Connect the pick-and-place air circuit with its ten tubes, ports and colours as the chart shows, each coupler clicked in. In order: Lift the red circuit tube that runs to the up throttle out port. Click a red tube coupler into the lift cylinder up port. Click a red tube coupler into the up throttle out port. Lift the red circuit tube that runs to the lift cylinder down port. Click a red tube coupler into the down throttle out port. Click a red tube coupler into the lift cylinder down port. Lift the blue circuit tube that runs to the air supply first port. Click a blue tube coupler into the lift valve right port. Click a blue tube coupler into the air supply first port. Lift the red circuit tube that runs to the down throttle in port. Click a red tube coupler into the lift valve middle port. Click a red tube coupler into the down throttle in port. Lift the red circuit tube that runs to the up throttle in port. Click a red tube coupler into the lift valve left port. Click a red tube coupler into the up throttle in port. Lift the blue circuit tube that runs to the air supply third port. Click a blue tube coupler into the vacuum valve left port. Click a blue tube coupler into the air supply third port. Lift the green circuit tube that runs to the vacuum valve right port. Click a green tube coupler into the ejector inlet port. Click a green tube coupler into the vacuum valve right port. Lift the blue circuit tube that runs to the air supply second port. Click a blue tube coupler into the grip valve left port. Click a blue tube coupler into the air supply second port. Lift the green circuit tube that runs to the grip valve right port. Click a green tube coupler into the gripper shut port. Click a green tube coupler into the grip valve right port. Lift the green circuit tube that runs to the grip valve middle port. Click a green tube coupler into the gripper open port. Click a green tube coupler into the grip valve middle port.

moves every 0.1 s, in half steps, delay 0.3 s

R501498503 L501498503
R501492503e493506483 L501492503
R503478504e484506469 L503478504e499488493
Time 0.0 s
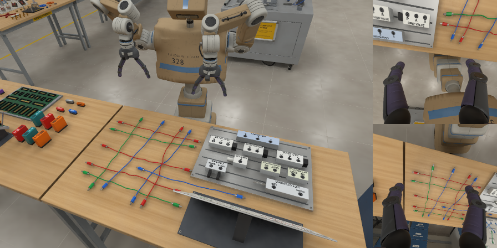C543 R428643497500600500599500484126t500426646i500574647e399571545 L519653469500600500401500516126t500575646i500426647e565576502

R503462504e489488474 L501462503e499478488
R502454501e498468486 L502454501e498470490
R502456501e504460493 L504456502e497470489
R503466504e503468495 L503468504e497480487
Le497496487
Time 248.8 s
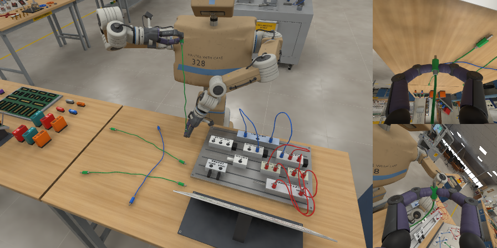C543 R493586459595520525532438429007t500487630i500510630e416596495 L491696448454589507489502401007t500513629i500489630e574614454

R509566482453478508500 L559486481509444482500e511474501
R508562480451478508500 L560492479509444482500e509484500
R508562480451476508500 L558494478506442483500
R509562478451476508500 L557494477504442484500
R508564475448476509500 L558496478502440487500
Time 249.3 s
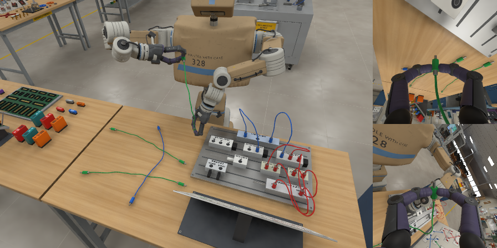C543 R494604454589533531544421457007t500487630i500510630e419593494 L504690442466594496532508406007t500513629i500489630e579607453

R508564475449478508500 L557498480501440489500
R510564476449476508500 L560500479499440488500
R510562476449476508500 L557500477497440489500
R508560475449478508500 L556500475496440491500e496492503
R508562475449478508500 L556500475493440492500e493484505
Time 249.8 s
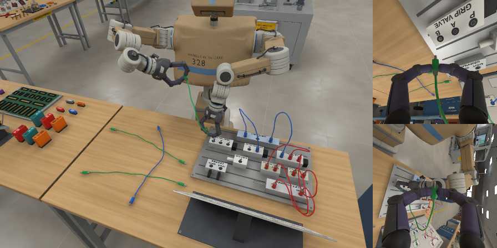C543 R495623447579553530554416508007t500487630i500510630e427587491 L519690435482597484578504437007t500513629i500489630e582606453

R508562475448478509500 L555500472489440495500i500525482e492476507
R508560475448478509500 L551502470488442496500e490482506
R508562475449476508500 L552504468486440497500e486488506
R507564474449476508500 L551506466486440497500e482500504
R507562474449478508500 L547506461483442498500e481512502
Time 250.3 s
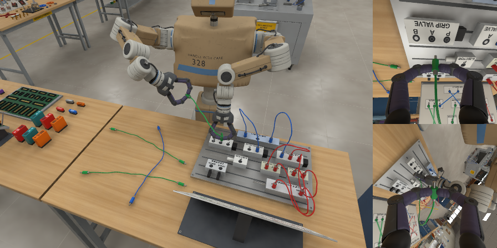C543 R496641439569570518552435556007t500487630i500510630e431586490 L534691426500596472599496488007t500513629i500489630e582602454

R507562477449478508500t500516487i500478485 L543510459482442500500e476512503
R507564477449478508500 L540510457479444501500e472510506
R506566479449478508500e490530488 L534510455479450502500e470522505
R505566482453480508500e482546486 L530510459486470502500
R503562486461482507500 L525508465494488499500
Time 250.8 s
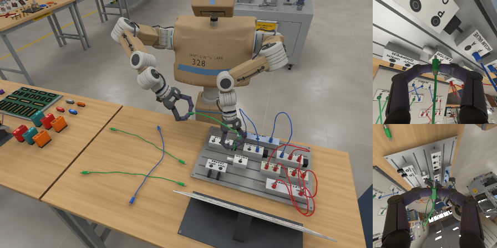C543 R498659431562578498538473588007t500487630i500510630e432587489 L546694415519591463591498541007t500513629i500489630e577603455

R503538495476490503500 L515504480
hold
hold
hold
hold
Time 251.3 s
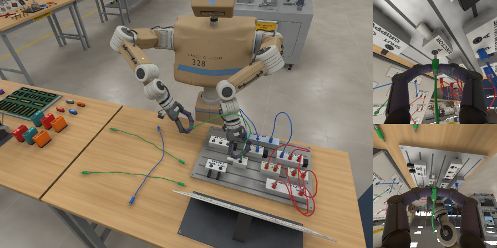C543 R498671427560578484526500597007t500487630i500510630e429595487 L551696407524588460584501554007t500513629i500489630e575607455

hold
R500496500
L501498503
R500498500
hold
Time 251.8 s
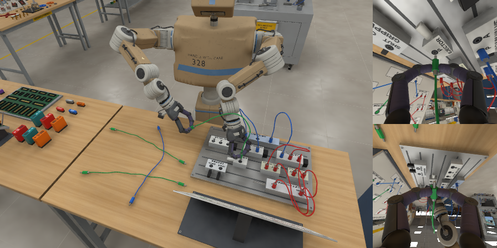C543 R498671427560578483527500596007t500487630i500511630e429594487 L551696407524588460584501554007t500513629i500489630e575607455

hold
R503496504
L501500503499500502500
L502508501t500485491i500525481
L503512499499500502500
L503510499
L503506499
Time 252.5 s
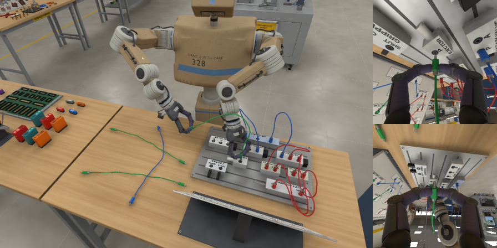C543 R498671427560578483527500596007t500487630i500511630e429595487 L551697407524588460584502554007t500513629i500489630e576607455

L504504500
L504504502
L501506503
L501506503
hold
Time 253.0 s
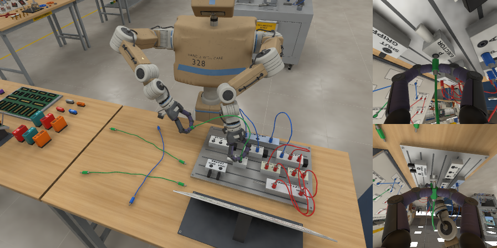C543 R498671427560578483527500596007t500487630i500511630e429595487 L551700406523588459584502554007t500513629i500489630e576609454

hold
L501510503503500504500
L502518501506500505500
L502520501
L501520503
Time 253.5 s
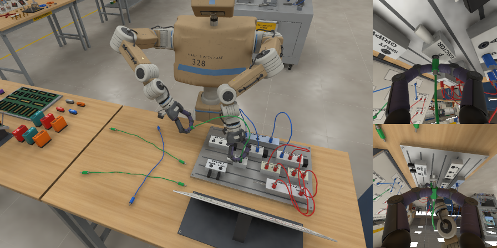C543 R498671427560578483527500596007t500487630i500511630e429595487 L551701406523588460584503554007t500513629i500489630e576610454

L504522502
L504518502
Lt500484490i500524483
hold
L503512504
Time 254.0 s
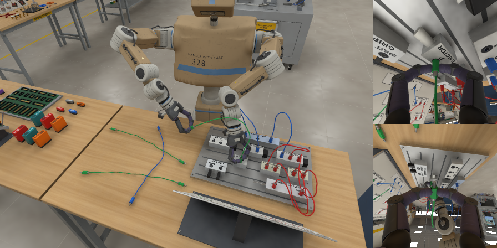C543 R498671427560578483527500596007t500487630i500511630e429595487 L551703406521590461584503554008t500514629i500490629e576612454

L503506504
L503502504
L502498505
hold
hold
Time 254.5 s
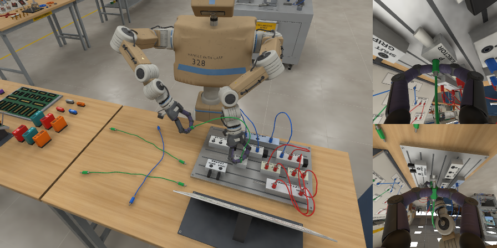C543 R498671427560578484527500596007t500487630i500511630e429595487 L551703406521590462584503554008t500514629i500490629e576612454

Lt500488493i500519488
Lt500496498i500507497
Lt500501500i500499500
Lt500503500i500497500
Lt500505500i500495500
Lt500511501i500488500
Lt500507501
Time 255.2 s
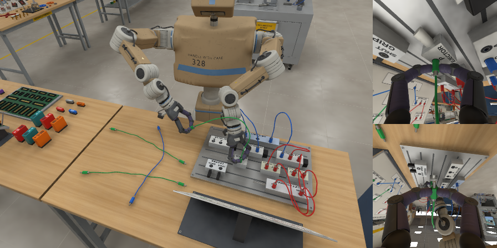C543 R498671427560578483527500596007t500487630i500510630e429595487 L551703406521590462584503554010t500515629i500489630e577611454

L501496503i500493501
hold
Lt500499500
hold
hold
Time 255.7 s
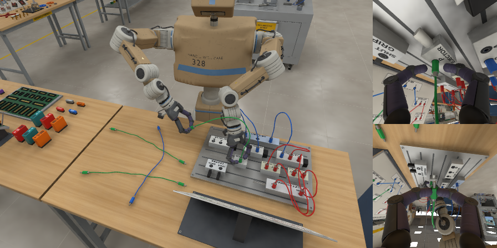C543 R498671427560578483527500596007t500487630i500511630e429594487 L551703406521590462584503554030t500524630i500477630e577611454

L500494504
L494478515
L490458529499502502500
L490440546498508508500e530446502
L492430563498516517500
L498430573495522527500
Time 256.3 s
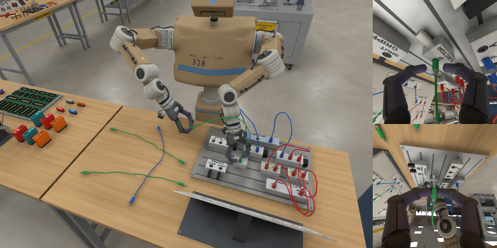C543 R498671427560578483527500596007t500487630i500511630e429595487 L550699409521590461585504553030t500523630i500477631e577608454

L503428582494528533500
L498430582495530536500
L488430579494530538500
L469430569494530538500e586480521
L447434556494532538500e565492518
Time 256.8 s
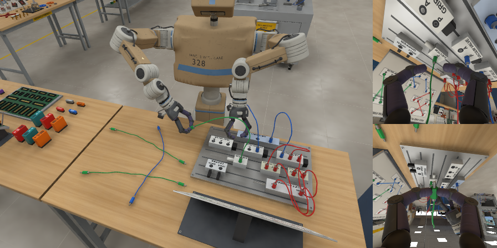C543 R498671427560578483527500596007t500487630i500511630e429595487 L548681428489589456590527533030t500523630i500477631e601593455

L424446535495532536500
L410456517494532538500
L402468499494532538500
L403476484493532539500
L408488469494530538500e515586483
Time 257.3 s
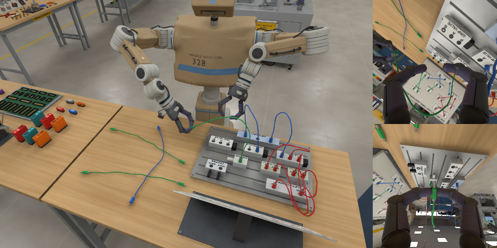C543 R498671427560578483527500596007t500487630i500511630e429595487 L532666440449576460582558506030t500523630i500477631e617593458

L419496456493528535500e507586486
L439506453493518526500e493566487
L459510457494508515500e481542488
L478508473e484526492
hold
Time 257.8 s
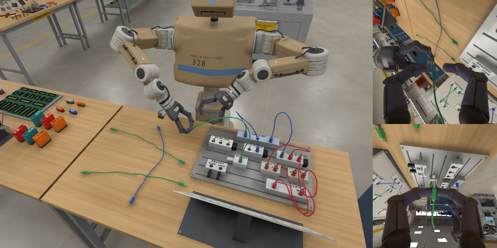C543 R498671427560578483527500596007t500487630i500511630e429594487 L508663432422556473561578486030t500523630i500477631e618611453

hold
hold
L488506496
L475512492
L470516489
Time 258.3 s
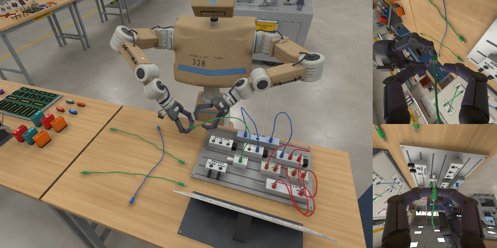C543 R498671427560578483527500596007t500487630i500511630e429595487 L505664428420553473558580484030t500523630i500477631e616614453

L473514491
L476512494
L481508497
L489504499
hold
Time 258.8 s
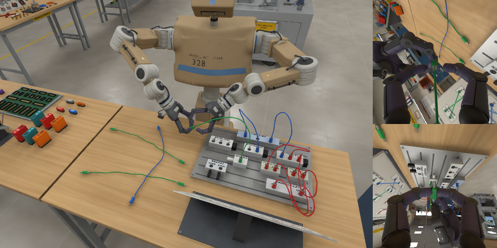C543 R498671427560578483527500596007t500487630i500511630e429595487 L498668426420553473558580484030t500523630i500477631e609618451

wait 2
L503498504t500495500i500505500
L503500504
Li500505500
Lt500498500i500505500
Lt500498500i500505500
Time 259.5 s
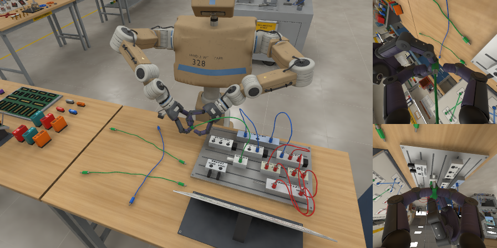C543 R498671427560578483527500596007t500487630i500511630e429595487 L497669425420553473558580484025t500521630i500479631e608619451

Rt500516488i500477483 Lt500497500i500505500
Lt500497500i500500499
Lt500496500i500499500
Lt500496500
L501498503t500496500
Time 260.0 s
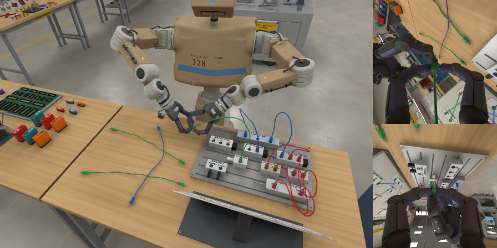C543 R498671427560578483527500596007t500487630i500510630e429595487 L497670425420553473558580484014t500516630i500485631e608619451

Lt500500499i500504498
Lt500496496i500513494
Lt500490492i500521487
Li500517490
Rt500512491i500482488 Lt500488493i500518490
Rt500504498i500493497 Lt500487492i500518489
Rt500499500i500501500 Li500519488
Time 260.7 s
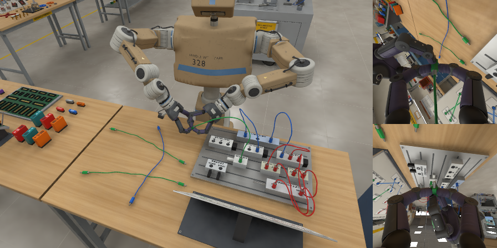C543 R498671427560578484527500596007t500487630i500510631e429595487 L497670425420553473558580484007t500512629i500488629e608619451

Rt500497500i500503500 Lt500486491i500521487
Rt500495500i500505500
Rt500489501i500511500 Lt500485490i500522486
Rt500493500i500509500
Rt500497500i500505500 Lt500484489i500523484
hold
Rt500501500
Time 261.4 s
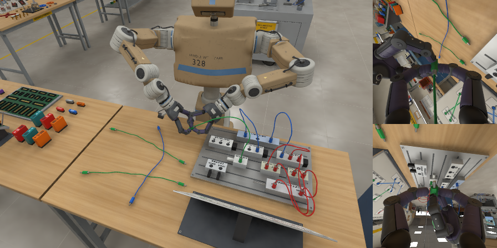C543 R498671427560578483527500596026t500477630i500520631e429595487 L497670425420553473558580484007t500512630i500488630e608619451

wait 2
R496498503
R480500508
R461496514502502501500e471506512 L505496503
R447474520504508505500e466490523 L524494506501494494500
R441454528508514511500e472466533 L547496509504488488500
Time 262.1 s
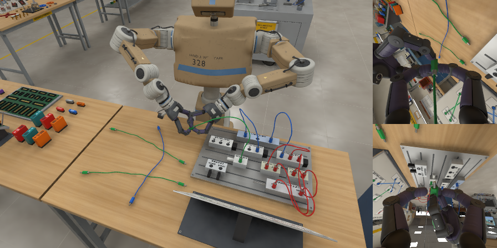C543 R496671428560578484527500596026t500478630i500521631e428595488 L497670425420553473558580484007t500512630i500488630e608619451

R438456547513522518500 L570508518507476477500
R437474566517528524500 L585524528509464464500e489444503
R437492578520530526500 L589532532512458459500e461432502
R438504581520532526500e483474534 L589538532511456456500
R443512581520532526500e485488526 L590540530511456456500
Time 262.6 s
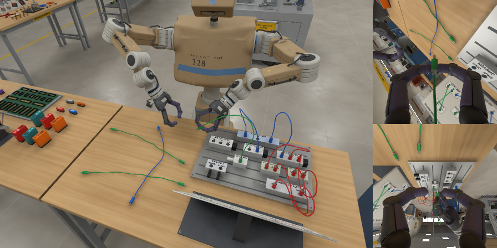C543 R481664437548586482542496591026t500478630i500521631e419586498 L512672428435566464572570498007t500512630i500488630e611611452

R445514582519532528500 L593540525512456455500
R446518583519532528500 L595542520512454455500e416464511
R446522583520532526500 L596544514512454455500e412460518
R450528580520532526500 L593540498512454455500e422474516
R453534575520530526500 L593538485512456455500e433494513
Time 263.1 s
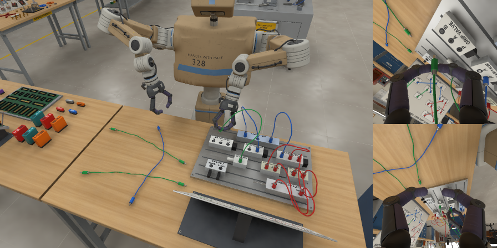C543 R464668459522597487568494573026t500478630i500521631e414581507 L537684435481587455586537536007t500512630i500488630e594598453

R465542556516524522500e505520478 L583532470511460461500e442510508
R479546536512516515500e500534469 L566524460507466468500t500484489i500525483e453522503
R493530519507508508500 L549516462506480480500e481522497
R498508508 L537512472
L523504485
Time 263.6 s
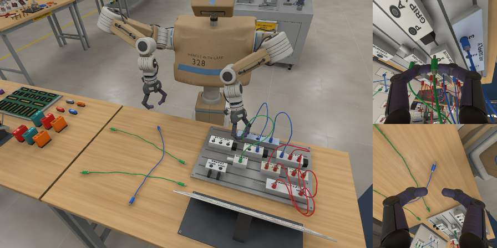C543 R453678476502600499584499555026t500478630i500521631e413583505 L560694429529589465573503568007t500512630i500488630e579596456

hold
hold
R502498501
L502498501
hold
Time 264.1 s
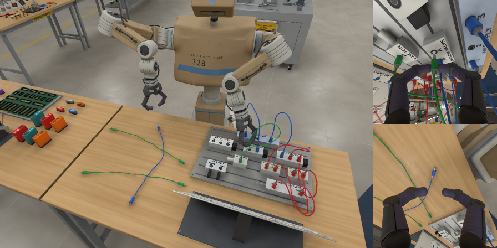C543 R453680476500600500584500554026t500478630i500521631e414584505 L565696425533589467571499570007t500512630i500488630e580598455

hold
hold
hold
hold
R501526503500508500500 L504506500496500500500
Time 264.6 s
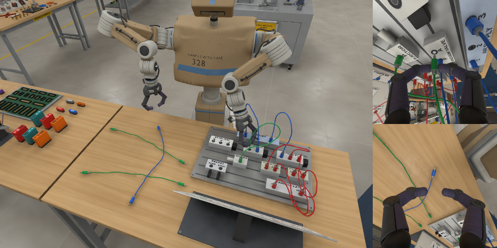C543 R453680476500600500584500554026t500478630i500521631e414584505 L565696425533589467571499570007t500512630i500488630e580598455

R501556503500516500500 L504514500494500499500
R502568501500520500500 L504514500
R500566500497520501500e495560470 L504508497
R501564503497518501500e496564473 L504506500
R501564503498518499500 L504506502
R502568501500518500500e498568479 L504506502
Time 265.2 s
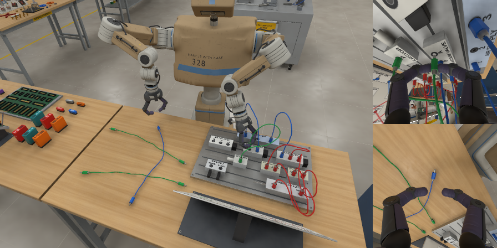C543 R453692476500600501590500544026t500478630i500521631e413594498 L565699424533587465571501570007t500512630i500488630e579600455

R502564501500516500500e500566482 L501506503
R501556503497510501500
R501544503497504501500
R502530501
R502520501
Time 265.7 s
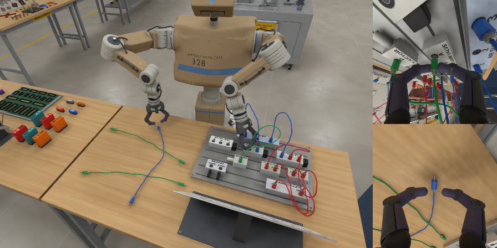C543 R452710476500600501595500530026t500478630i500521631e413610494 L565700424534587465571501570007t500512630i500488630e579602455

R504512502
R504506502
R502504501
hold
Ri500501501
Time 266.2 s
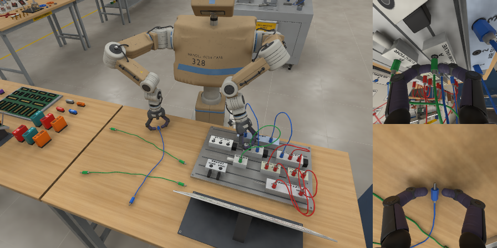C543 R452717476500600500596500529026t500478630i500520630e413614493 L565700424533587465571501570007t500512630i500488630e579602455

hold
Rt500504501i500496501 L502502501
L504508502499500502500
R502500501t500504501 L504514502498500504500
Rt500503501i500496501 L504516502
Ri500496501 L502518501501500503500
Rt500502501i500496501 L502520501
